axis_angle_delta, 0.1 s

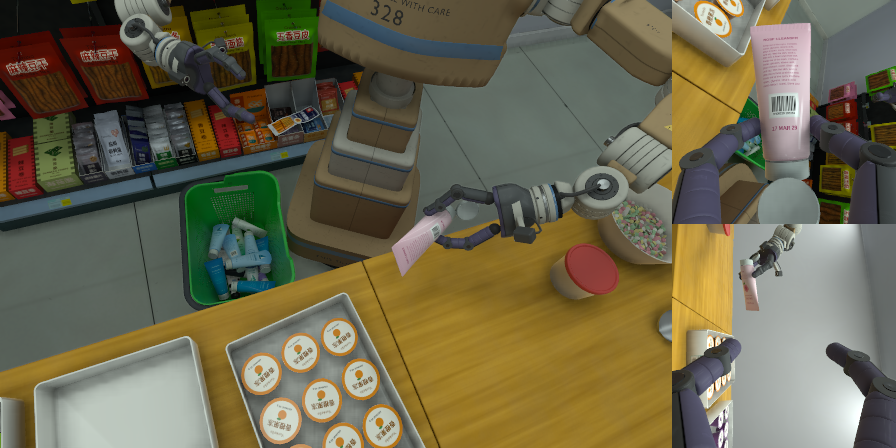R 423 -261 1052, 39 91 10, -2 -10 99, 76, tips 0 -47 146, 0 46 146. L 528 107 985, 20 -84 -51, -39 -54 74, 38, tips 0 28 146, 0 -26 146. Camera 875 -59 1542, -47 0 -88, -22 97 12

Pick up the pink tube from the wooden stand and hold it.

right position: 1.3 4.2 0.0; rotation: -0.68 0.07 0.73 2.2; gripper: 7.6; thumb: 0.0 0.0 -0.1; index: 0.0 0.0 0.0
left position: -1.2 -1.7 1.4; rotation: -0.81 0.36 0.47 9.6; gripper: 2.3; thumb: 0.0 -0.7 -0.2; index: 0.0 1.0 -0.3
